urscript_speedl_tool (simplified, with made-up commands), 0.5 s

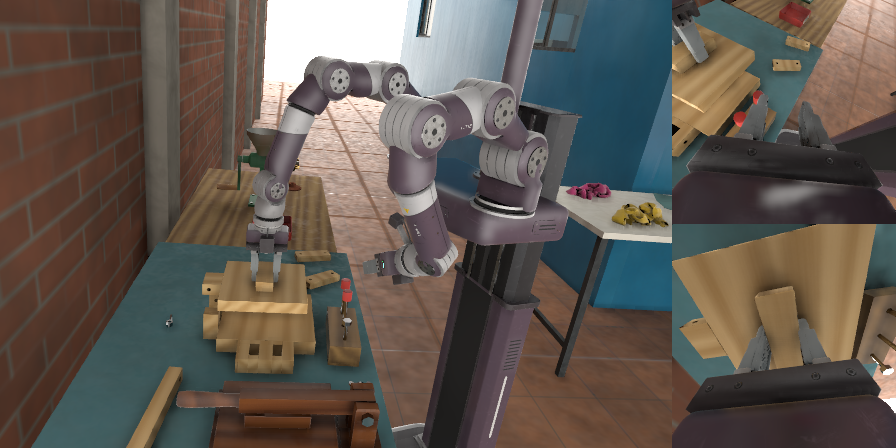R -113 554 1078, 0 100 1, 99 0 10, 40. L 147 482 1034, -37 51 78, 90 -1 44, 44. Base. Camera 683, 4 35 94, 99 -10 0

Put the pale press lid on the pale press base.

right: speedl(in_tool([-0.037, 0.018, 0.014, 0.01, 0.00, 0.01]), a=5)
right: rq_move(254)
left: speedl(in_tool([0.000, 0.000, 0.000, 0.00, 0.00, 0.00]), a=5)
left: rq_move(136)
set_base([0.000, 0.000, 0.000])
